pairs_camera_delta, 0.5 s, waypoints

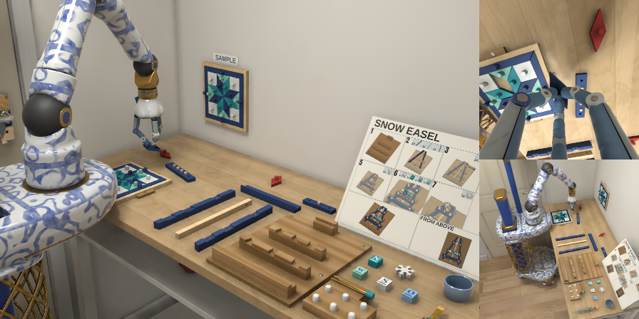R -280 -55 1734, 1 92 39, 100 -1 0, 8, tips 0 -12 146, 11 6 146, -10 6 146. Base. Camera 696, 0 -93 -37

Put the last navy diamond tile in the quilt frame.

position x=-106 y=+52 z=-65 rotation rx=-0.6 ry=-14.2 rz=-5.1 grip=-8 thumb thumb_x=+0 thumb_y=+6 thumb_z=-2 index index_x=-7 index_y=-4 index_z=-4 middle middle_x=+7 middle_y=-4 middle_z=-4 | base forward=+0 left=+0 turn_left=+0.0
